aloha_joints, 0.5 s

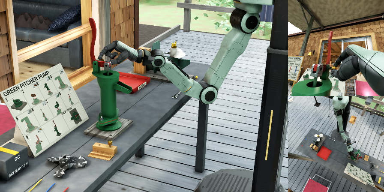R joints -45 23 112 -18 -37 41, 598 506 1098, 56 73 -39, 61 -4 79, 2, tips 20 42 148, 22 72 150, 8 54 76, -13 52 67. Torso joints 515. Base. Camera -402 2272 1761, 38 -84 -38, -91 -41 1
[-0.791, 0.401, 1.948, -0.317, -0.637, 0.717, 0.02, 0.020, 0.042, 0.148, 0.022, 0.072, 0.150, 0.008, 0.054, 0.076, -0.013, 0.052, 0.067, 0.515, 0.000, 0.000, 0.000]

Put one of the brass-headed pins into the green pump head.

[-0.801, 0.410, 1.931, -0.335, -0.632, 0.732, 0.00, 0.023, 0.056, 0.144, 0.024, 0.057, 0.145, 0.008, 0.054, 0.076, -0.013, 0.052, 0.067, 0.515, 0.000, 0.000, 0.000]
